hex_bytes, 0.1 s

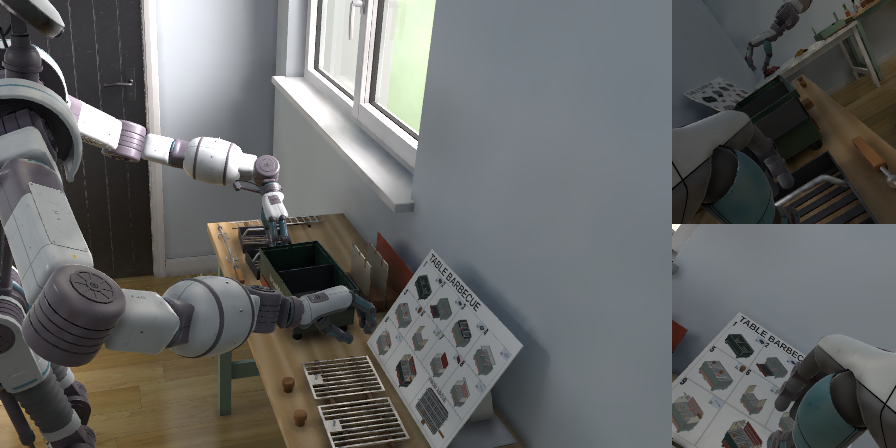R 104 867 1287, 57 79 22, 74 -61 29, 24, tips 22 36 153, 30 80 155, 6 81 155. L -116 988 1886, 11 96 -27, -37 29 88, 21, tips 21 -37 153, 30 -79 155, 6 -79 154. Base. Camera 1053, 3 43 90, 100 -7 0

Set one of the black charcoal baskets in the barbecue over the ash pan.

800800800800800800CBF80080080080080080080080080080480A810800800800D21800800800800800800800800800800800800
